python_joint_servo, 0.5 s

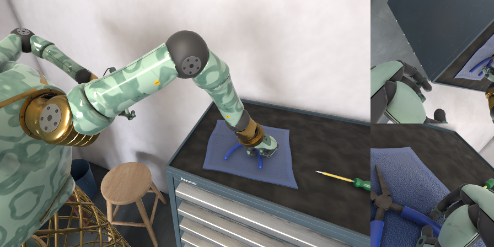R joints 136 45 -25 92 40 10 -24, 384 -494 964, 18 12 -98, 42 -91 -4, 3, tips 15 26 91, 16 47 92, 5 37 52. L joints 107 23 53 114 39 -17 52, 312 -112 1091, -10 -97 24, 11 23 97, 19, tips 14 -17 91, 14 -62 91, 6 -36 62. Torso joints 774. Camera -97 -507 1416, 71 38 -59, 44 -90 -4
right.servo_j([2.377, 0.779, -0.444, 1.605, 0.690, 0.182, -0.422])
right.gripper.move(0.003)
right.move_thumb(0.015, 0.026, 0.091)
right.move_index(0.016, 0.047, 0.092)
right.move_middle(0.005, 0.037, 0.052)
left.servo_j([1.868, 0.400, 0.919, 1.984, 0.688, -0.293, 0.907])
left.gripper.move(0.019)
left.move_thumb(0.014, -0.017, 0.091)
left.move_index(0.014, -0.062, 0.091)
left.move_middle(0.006, -0.036, 0.062)
torso.move(0.774)

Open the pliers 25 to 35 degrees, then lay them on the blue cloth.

right.servo_j([2.376, 0.779, -0.444, 1.603, 0.691, 0.179, -0.422])
right.gripper.move(0.016)
right.move_thumb(0.015, 0.020, 0.090)
right.move_index(0.014, 0.058, 0.091)
right.move_middle(0.005, 0.036, 0.059)
left.servo_j([1.868, 0.399, 0.920, 1.982, 0.688, -0.293, 0.908])
left.gripper.move(0.020)
